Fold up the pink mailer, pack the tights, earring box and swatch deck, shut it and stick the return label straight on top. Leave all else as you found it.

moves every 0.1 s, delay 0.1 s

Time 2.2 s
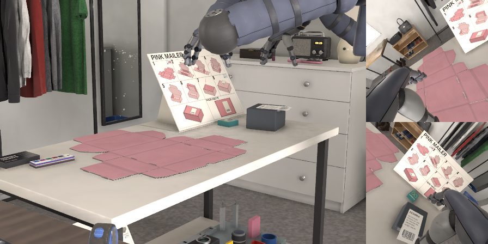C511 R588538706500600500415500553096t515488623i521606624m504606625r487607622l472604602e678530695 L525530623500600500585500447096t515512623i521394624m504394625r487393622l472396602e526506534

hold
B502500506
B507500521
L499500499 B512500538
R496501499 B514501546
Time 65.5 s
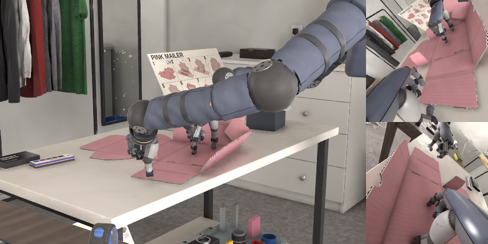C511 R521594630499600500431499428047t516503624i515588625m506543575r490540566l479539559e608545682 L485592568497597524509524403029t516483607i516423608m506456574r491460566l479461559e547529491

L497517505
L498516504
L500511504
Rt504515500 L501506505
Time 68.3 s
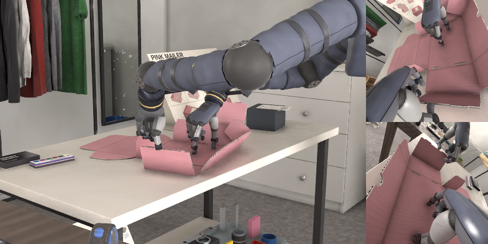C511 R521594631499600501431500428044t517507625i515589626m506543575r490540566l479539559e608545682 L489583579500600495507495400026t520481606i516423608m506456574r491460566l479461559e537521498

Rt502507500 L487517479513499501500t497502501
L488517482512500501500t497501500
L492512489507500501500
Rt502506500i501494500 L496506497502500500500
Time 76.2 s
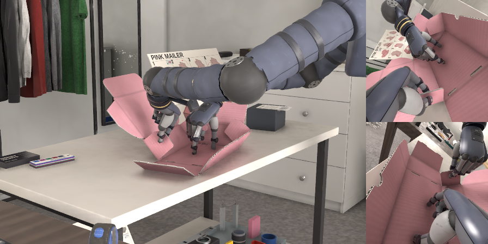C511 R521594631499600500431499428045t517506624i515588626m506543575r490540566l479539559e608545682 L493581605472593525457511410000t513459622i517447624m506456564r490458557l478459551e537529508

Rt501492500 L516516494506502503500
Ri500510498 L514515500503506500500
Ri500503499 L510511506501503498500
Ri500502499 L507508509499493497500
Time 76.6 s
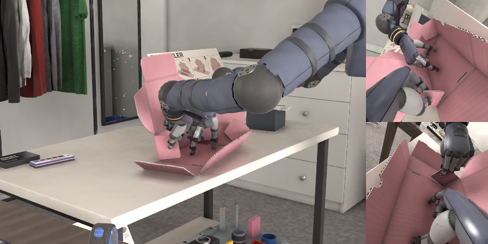C511 R521594630500600501431501428050t516504624i515596625m506543575r490540566l479539559e608545682 L499585602467588534454517413000t513458622i517447624m506455563r490457556l478459551e542532501

Ri500499500 L505506510498485496500t508473486
Rt501495500i500497501 L503505511498483496500
R505520506i500495501 L502504512499483496500
Ri501494501 L502504512499482496500
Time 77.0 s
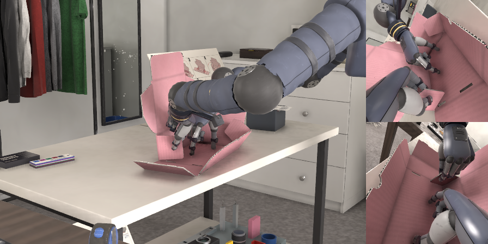C511 R521594630500600502431501428052t516504624i515597624m506543575r490540566l479539559e607545682 L501586605465589528468517407000t514458622i517447624m506455563r490457556l478459551e542532501

R505520506t502496500i501493501 L501504511499482496500
Ri501492501 L500504512500482496500
Ri500490501 L499504512500482496500
R506520506t501497500i500489501 L499505512500482496500
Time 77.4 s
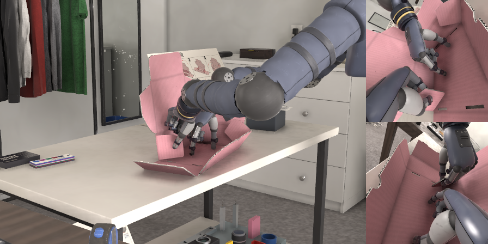C511 R521594630500600501431501428052t516503624i515596624m506543575r490540566l479539559e607545682 L501586609463591518494517402000t514458622i517447624m506455563r490457556l478459551e544536504

Rt501498500i500488502 L499507509500486497500
Ri501487502 L500512505499493498500i507530482
Rt502499501i501486502 L501516503
Rt502500500i502485501 L500519502
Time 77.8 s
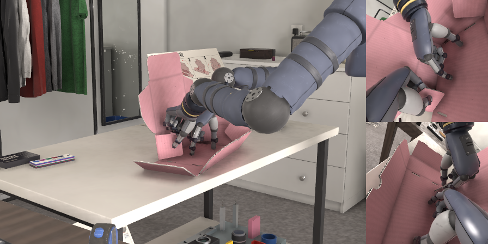C511 R521594630500600501431501428052t515502624i514595625m506543575r490540566l479539559e607545682 L501587612463592510517518403000t514458622i517447624m506455563r490457556l478459551e548543509

Ri502484501 L498521501
Ri502484501 L497523500t504473485i506529482
Ri502484501 L498524499
Rt503500501i502484501 L499524498
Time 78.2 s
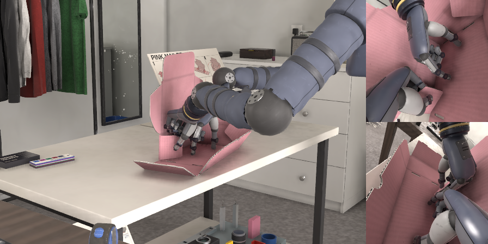C511 R521594630499600501431500428050t515503624i514593625m506543575r490540566l479539559e608545682 L501588613462592511517519403000t516457622i516446624m506455563r490457556l478459551e548544510

Ri502484501
Ri502484500
Rt503501501i502484500
R504509507
R504487507
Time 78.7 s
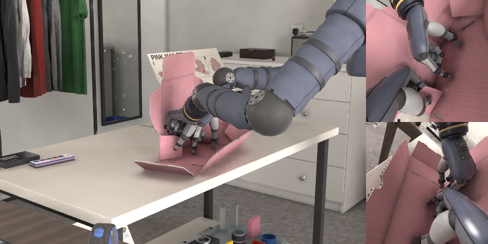C511 R521594630499600501431500428047t514504624i515588625m506543575r490540566l479539559e608545682 L501589613461591512517520403000t515456621i516445624m506454563r490457556l478459551e549545510

R502464505t501496500i502493501
R499447502500502500500t499496500i500509501
R504454504500507500500t498497499i499515500
R510469509499513501500i498512499
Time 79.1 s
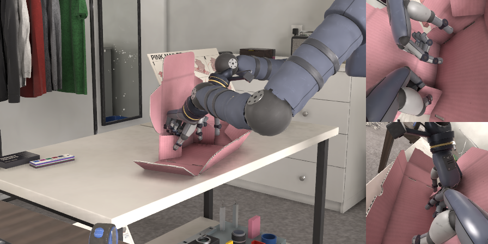C511 R524580631500600501430501429045t517502625i517581626m506543575r490540566l479539559e608541686 L501589613461592512517519403000t515456621i516445624m506454563r490457556l478459551e548545510

R514482513499517503500i499507499
R516489513499518503500
R516491512498518502500
R516492511499518502500
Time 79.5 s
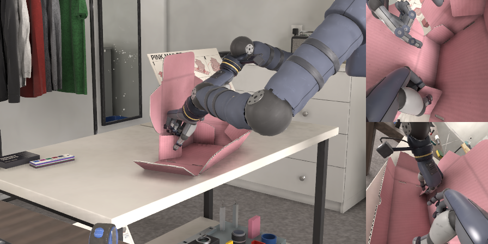C511 R530570635496600501415497447052t515501624i515593626m506543575r490540566l479539559e615541692 L501589613461592512517519403000t515456621i516445624m506454563r490457556l478459551e549545510

R515492511499518503500
R515492512499518503500
R516492513499519502500
R515492512499519502500
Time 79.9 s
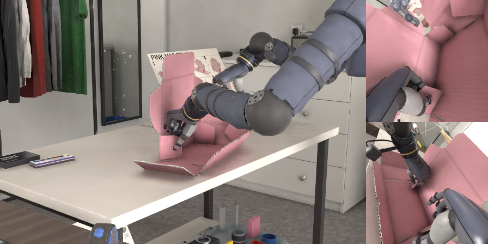C511 R538565640491600500404491472052t515501624i515593626m506543575r490540566l479539559e625544694 L501589613461592512517519403000t515456621i516445624m506454563r490457556l478459551e549545510

R515492511499518503500
R515492511499518503500
R516492512499518502500
R516493513500518502500
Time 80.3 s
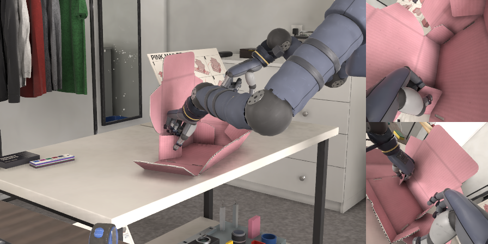C511 R546560645486599501401486500052t515501624i515593626m506543575r490540566l479539559e632547694 L501589613461592512517519403000t515456621i516445624m506454563r490457556l478459551e549545510

R518496519500518502500
R521501530500517501500
R524506539500514500500
R525510544500511500500e547480521
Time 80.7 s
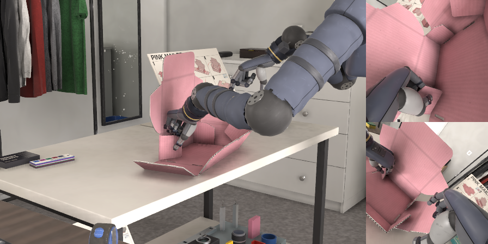C511 R554557651483598504404482523052t515501624i515593626m506543575r490540566l479539559e641548695 L501589613461592512517520403000t515456621i516445624m506454563r490457556l478459551e549545510

R521516539500512499500e542482516
R513524528500515499500
R503530513500518499500
R495534499500519499500
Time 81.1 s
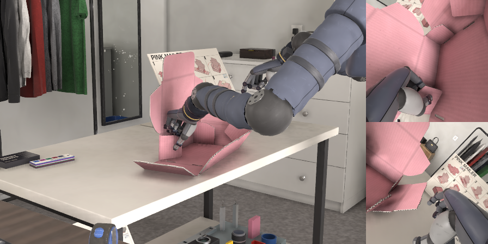C511 R566564669484598508412482544052t515501624i515593626m506543575r490540566l479539559e658542701 L501589613461591512517519403000t515456621i516445624m506454563r490457556l478459551e549545510

R491536490500519499500
R490536488500519499500
R491528491501514499500
R494514496501506500500
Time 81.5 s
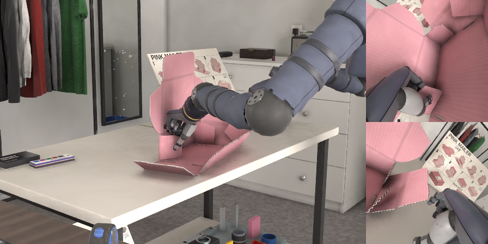C511 R564578667487599511428483568052t515501624i515593626m506543575r490540566l479539559e654555687 L501589613461592512517519403000t515456621i516445624m506454563r490457556l478459551e549545510

R497505500500502500500
hold
hold
R492503492
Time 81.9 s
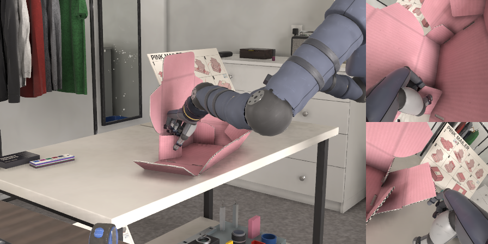C511 R564581666488598513433482572052t515501624i515593626m506543575r490540566l479539559e653557684 L501589613461591512517519403000t515456621i516445624m506454563r490457556l478459551e549545510

R489504483e486507490
R487504480
R487504480
R487504480
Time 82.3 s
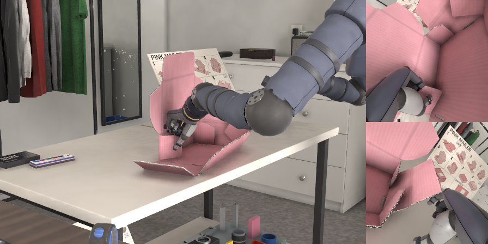C511 R561582660488598513433482572052t515501624i515593626m506543575r490540566l479539559e648560680 L501589613461591512517519403000t515456621i516445624m506454563r490457556l478459551e549545510

R487502481
R486501479 L499523497498500497500
R485501478i501501500
R485501479e481504486
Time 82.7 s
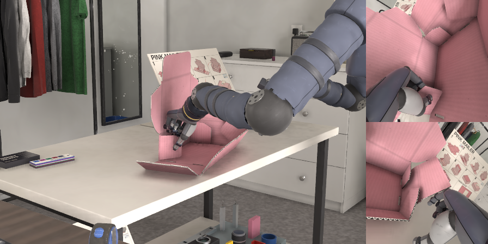C511 R557583652487598512433482572052t515501624i514592625m506543575r490540566l479539559e642563673 L501589613461591512517520403000t515456621i516445624m506454563r490457556l478459551e548545510

R485501481
R484501487
R481501492t500499500i504503500
R476500499
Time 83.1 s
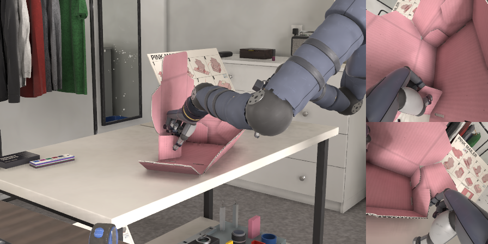C511 R553582644488598513434482573052t515501624i512592625m506543575r490540566l479539559e635565667 L500589613461591512517520403000t515456621i516445624m506454563r490457556l478459551e549545510

R473498505500497499500i506502500 L501523498
R472497505
R473496503i507499501
R480497499499495501500i508497501
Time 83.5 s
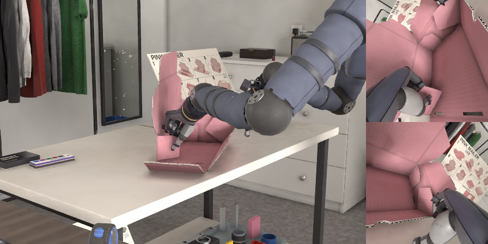C511 R545582647489598514435483574055t515500624i511597624m506543575r490540566l479539559e630564666 L499589613461591511518519403000t514456621i516445624m507454562r490457556l478459551e548545509

Ri509496502
Ri510494502
Ri510493502
Ri511492502
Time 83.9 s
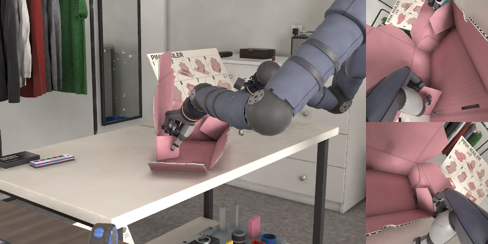C511 R542582648489599513435483574056t515500624i511598624m506543575r490540566l479539559e628563666 L499589613461591511518520404000t514456621i516445625m507454562r490457556l478459551e549545509

Ri512491502
R492499493i512490502
R488498498502491503500i513489503
R484496503504486506500i513489503e504493520
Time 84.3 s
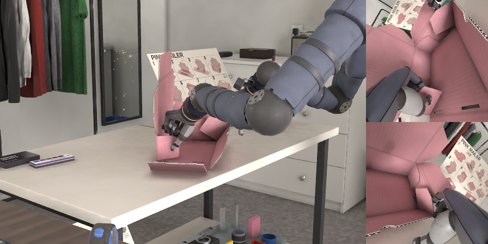C511 R542582649489598514435482573055t515500624i511597624m506543575r490540566l479539559e627563666 L499589612461591511518520404000t514456621i516445625m507454562r490457556l478459551e549545509

R481496506505483507500i514489502e506491525
R480496507506483508500i514491502e508490524
R480495506506483509500
R482494504505482509500
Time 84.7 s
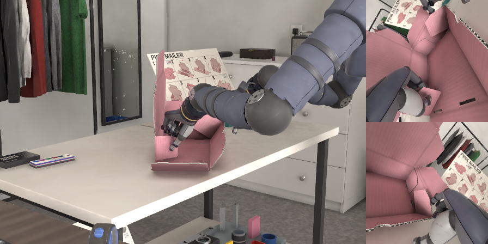C511 R537581654479596519427471562051t515500624i514590626m506543575r490540566l479539559e630561674 L499589612460591511518519404000t512457621i516445625m507454562r490457556l478459551e549545509

R485494498504480508500i512499500
R489494491503479507500i512503500
R492495485501478505500i512506500
R493496483500477503500i512508500
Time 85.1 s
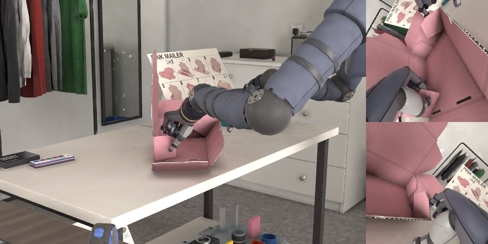C511 R533580658465591520419459542048t515500624i516584626m506543575r490540566l479539559e635557683 L498590612461591510518519404000t511458621i516445624m507454562r490457556l478459551e549544509

R491497483498477500500i512510500
R490498483497478496500i512512499
R490500484497480492500i512513499
R494503497499486488500i497503499e483478520 Lt509478489i504521488
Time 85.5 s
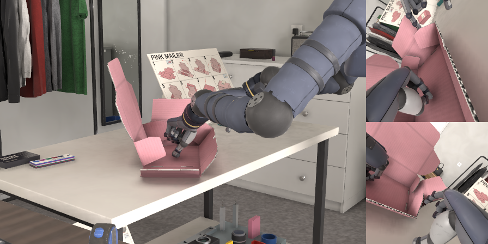C511 R530579653463592509410462522053t515500624i525592626m506543575r490540566l479539559e637552690 L501594612464593510518517403000t510452619i518455621m507455563r490457556l478459551e549546510

R497504499498489486500i491499500 Lt505514508i496481509m500501505r500501504l501501504
R499503500498493489500i491498500 Lt505511508i497485509m500502511r500503510l501502508
Ri494498500 Lt506508506i498489506
Ri496499500 Li498494504
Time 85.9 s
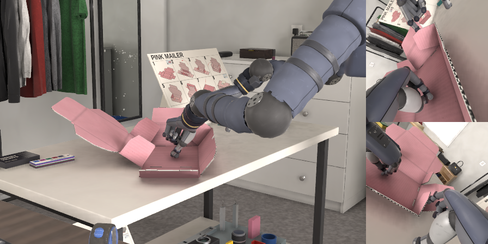C511 R529581652479598501402479507054t515500624i518594625m506543575r490540566l479539559e629544696 L501594613464593510518517403000t508451621i518455622m507457570r490460563l479461557e549546510

Lt508496499i500502499m500499501r500500501
R500500500 L500500500t507502501i500496501m500500497r500500497l500500497
R500501500500499497500 L501500500i500496501l500500497
R500501499500498494500 L502499499m500500497r500500497
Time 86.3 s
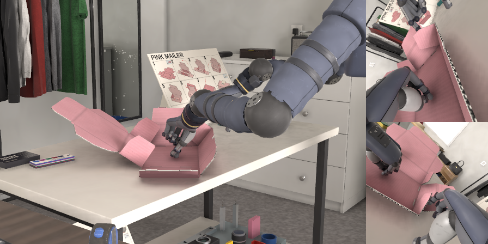C511 R529581652480598501402480507053t515500624i515594625m506543575r490540566l479539559e629544696 L501594612464593510517517403000t508451621i518455623m506456572r490460564l479461558e549546510

R500500499500498496500 Lt506503501i500496502m500500497r500499498l500499498
Lr500499498
Li501496502
Lt505504501r500499499
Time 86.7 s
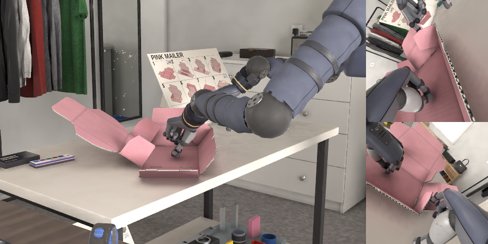C511 R529581651485599501401485505053t515500624i515594625m506543575r490540566l479539559e627543697 L501594612464593510517517403000t508451620i519455623m506456569r490460562l478460555e549546510

Li501495502
hold
L501499499t503504502
R502499499 L502498499
R503498499 L502499499i501494503
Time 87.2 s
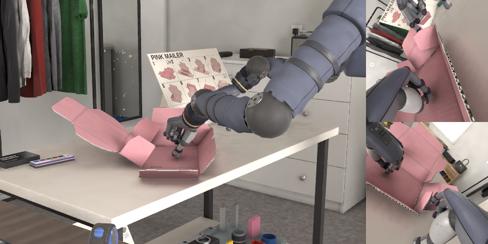C511 R530581651485599501401485505053t515500624i515593625m506543575r490540566l479539559e627543697 L501594612464593510517517403000t509451620i520455623m506457568r490459561l478460555e549546509

Lt503504501
hold
hold
R500497499t500502500i500499500 L500496500i501497501
R500481497500499499500t500510500i500490500 L500478500t502506502i500495502
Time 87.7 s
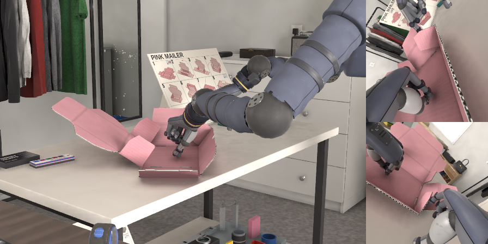C511 R530581651485599501401485505053t515500624i515593625m506543575r490540566l479539559e628543697 L502593612464593510517517403000t509453620i521452625m506457568r490459561l478460555e550546509

R499466494500497499500t500513500i500488500 L500459500t502508502i500493502m500500503r500500502l500500502
R497472485500491498500t500512500i500488500 L501450499500499499500t502518502i499485502m500500505r499500503l501502503
R496489475500486497500t500511500i500488500 L503453498500497499500t501509501i498490501m500500505r499499503
R495501470501484496500t500510500i500488500 L507467494501492497500t501513501i497486500r500500502l500501503
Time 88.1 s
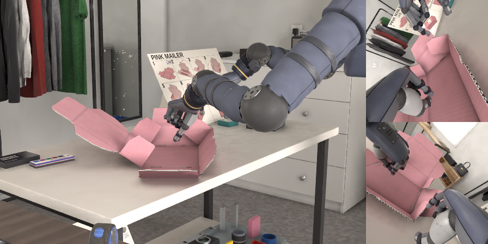C511 R530571648486599500401486498036t515512624i515582625m506543575r490540566l479539559e623539698 L502579612464593510518517403000t511462622i520446627m506457571r490459562l479460557e546541508

R494506470501484496500t500509500i500495500 L512483490502487494500t502509501i499486499r500500502
R495512472500486497500t500507500i500495500 L515494488502485493500i498489499
R496517476500488498500t500506499i501490498m500500499r500500499e488500492 L516500488502484493500i498495499r500501501
R499527485500492498500t500501500i500497500m500501500r500501500 L516503489502484494500
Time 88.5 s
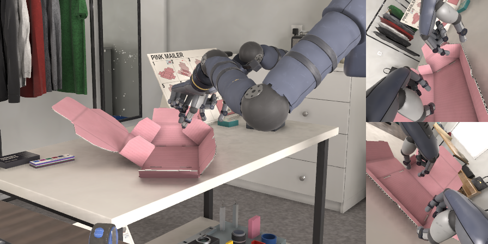C511 R528572636491600499403491478021t515522624i515572625m506543574r490540566l479539559e615539694 L506569609468595507532518407015t513474623i518433627m506457574r490459565l478461559e548542506

R500532496t501507499i501492499m500500499r500500499 L515503488502484494500t501500501r500501501
R501522500t501518495i502484495m500500497r500500497l500500498 L516503488502484493500
R500507500t500499500i500503500m500500501r499500500l500499500 L516502488502484493500i499501499
Ri499509502m500500501r500500501l500500501 L515503488502484494500
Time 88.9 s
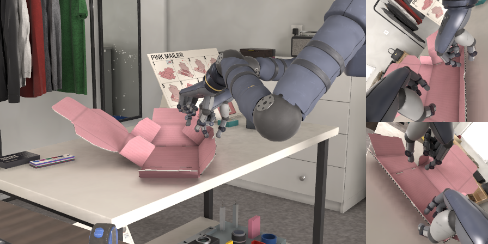C511 R527584631494600498405494469006t516531623i516561624m506543573r490540565l479539559e615541692 L514571603478597504558516420018t514476624i516430626m506457574r490460566l478461560e554547504

R500500500t499488503i498513503r500500502 L515503488502484494500t501500500
Rt500495501i499504501 L515503488502484493500
L515503488501484493500
L515507488501485494500
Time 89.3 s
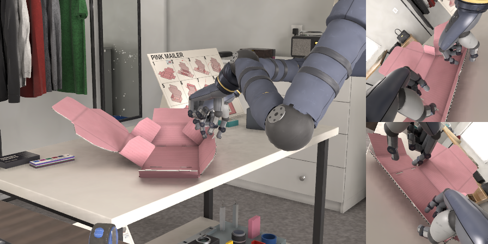C511 R527584631494600498405493469017t515524624i515570625m506544574r490540566l479539560e615541692 L521572597487599503577512437017t515476624i515431625m507457574r490460566l478461560e560551504

L514513489502487494500e513508497
L508525493501492496500e513506494
L502533497e513505494
L500524500e509503497
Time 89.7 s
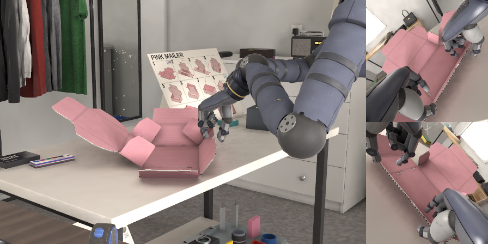C511 R527584631494600498405493469017t515524624i515569626m506544574r490540566l479539560e615542692 L526576593494600504588507452017t515476624i515431625m507457574r490460566l478461560e566555503

Le503501499
L501501500
Rt500504500i500495500 Lt500496500i500503500
Rt500505500i500494500 Lt500495500i500504500
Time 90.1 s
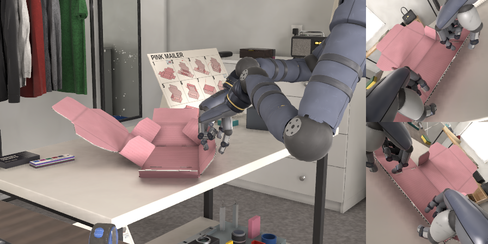C511 R527584631494600498405493469017t515524624i515569626m506544574r490540566l479539560e615541692 L527584593494600503588507453017t515476624i515431625m507457574r490460566l478461560e568556502

Ri500494500 Lt500495500
Rt500504500i501494500 Lt500496500i500504500
Rt500504500i501494500 Lt500496500i500504500
Ri501494500 Lt500496500i500504500
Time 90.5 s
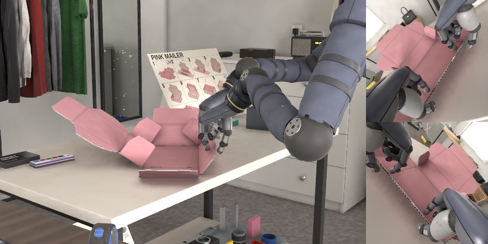C511 R527584631494600498405493469009t515529624i515563626m506543574r490540566l479539560e615541692 L527584593494600503588507453010t515471624i516435625m507457574r490460566l478461560e568556502

Rt499504500i500494500 Lt500496500i500505500
Rt500504500i500499499 Lt500496500i500505500
Rt500504500i500500499 Lt500496500i501505500
Rt500504500 Lt500501500i501505500
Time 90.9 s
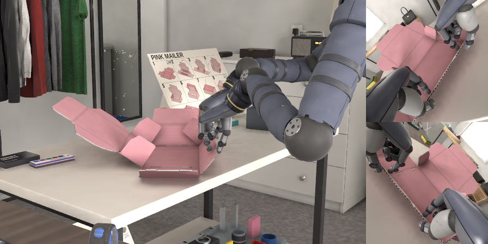C511 R527584631494600498405493469002t515534624i516557626m506543574r490540566l479539560e615541692 L527584593494600503588507453003t515466625i516441625m507457574r490460566l478461560e568556502

Rt500506498i501491498l500500499 Lt500493498i501507498r500500499
Rt502519493i504478492m500500497r500500497l500500497 Lt501480492i503519491m500500498r500500497l501499498
Rt503529486i506469485l501500497 Lt503469486i505528485m500500497
Rm500500497r500500497 Lt503470486i506527485m500500497r500500497l501499497
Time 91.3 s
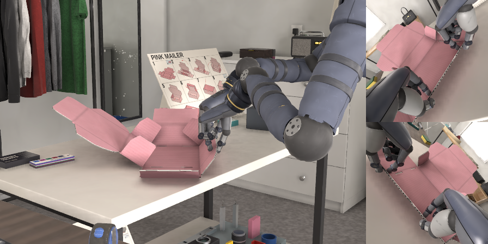C511 R527584631494600498405493469000t515536624i516556625m506544574r490540566l478539559e615541692 L527584593494600503588507453000t516465624i516444626m507457574r490460566l478461560e568556502

Rt503530485i506471483m500500497r500500497l501501498 Lt503470485i506529484m500500497r500500497
Rt503530484i507470482m500500497r500500497l501500498 Li506529483m500500497l501500498
Rm500500497r500500497l500500498 Lm500500497r500500497l500500498
Rm500500497r500500497l500500498 Lt501471485m500500497l500500498
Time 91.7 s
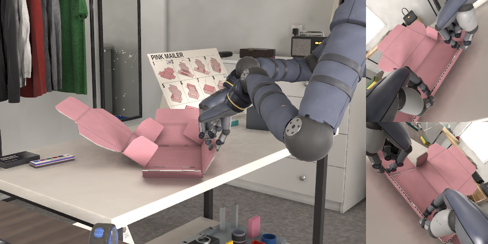C511 R527583631493600498405492469000t517539623i517553624m507544569r490540561l479540556e615541692 L526584593493600504588508453000t518460623i516446624m507456569r490460562l479460556e568555502

hold
Rt502529485m500500497r500501497l500501498 Li506529483m500500497r500499497l500499498
hold
Lm500500497l500499498
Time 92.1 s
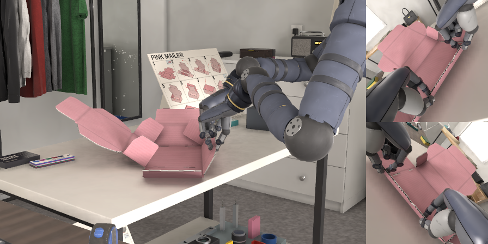C511 R527583631492600498405492469000t517539623i517553624m507544566r490540559l479540553e615541692 L526584593493600504588508453000t518460623i517446624m507456566r490460559l479460554e568555502

Rm500501498r499501499l500501498
Lm500499498r500499499l500499498
hold
R502503499500500499500t501529485r500502499
R504503499500501499500 L501502499499502499500t500471485r499499499
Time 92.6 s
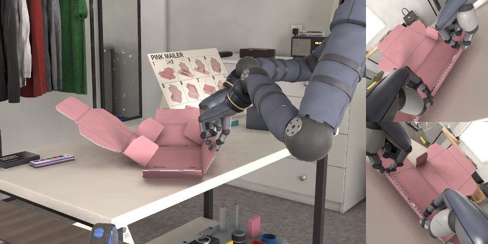C511 R527583631492600498405492469000t517539623i517553624m507545563r490541557l478542551e615541692 L526584593493600504588508453000t518460623i517446624m507455563r490458557l478458551e568556502

R506503497500503499500 L501502498499503499500
R510503495500506499500 L502502496499506499500
R514503492500508499500 L502502494500509499500
R518504490500511498500 L502502492500512499500
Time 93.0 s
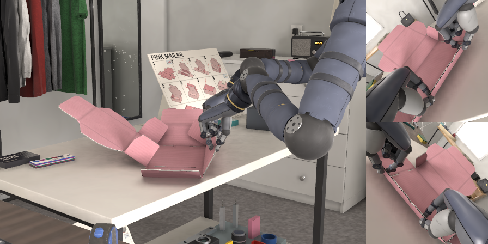C511 R529583631492600498404492474000t517539623i517552624m507545563r490543556l478542551e617543691 L527583592493600504586508449000t518460623i517446624m507455563r489458556l478458551e568554500

R519504488501513498500 L501502492500513499500
R519504488501513498500 L500502493499513499500
R518504488500513499500 L500502493499513499500
R516503489500512499500 L500503494500513499500
